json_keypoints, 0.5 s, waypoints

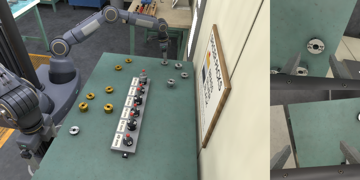R 311 -431 1063, 0 0 -100, 0 100 0, 110. L 659 448 912, 20 2 -98, -9 100 0, 64. Base. Camera 670 -739 1666, -13 73 -67, 98 19 1
{"right": {"points": [311.5, -430.6, 1182.9, 311.2, -495.5, 1062.8, 311.3, -365.5, 1062.9]}, "left": {"points": [634.9, 445.6, 1029.4, 655.5, 489.3, 911.8, 663.3, 406.1, 912.0]}, "base": [0.0, 0.0, 0.000]}

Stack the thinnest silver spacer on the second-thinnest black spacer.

{"right": {"points": [311.4, -430.8, 1182.9, 311.1, -495.7, 1062.8, 311.2, -365.7, 1062.9]}, "left": {"points": [635.0, 445.8, 983.3, 656.1, 485.5, 865.8, 663.1, 410.2, 866.0]}}
